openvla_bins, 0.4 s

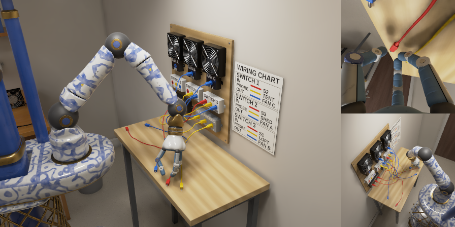R 5 231 1187, -8 100 0, 98 8 -18, 17, tips 0 -33 146, 7 4 147, -8 4 147. Base. Camera 771, -4 -90 -44

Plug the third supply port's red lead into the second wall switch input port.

128 145 133 130 128 128 30 128 128 128 128 128 128 128 128 128 128 128 128
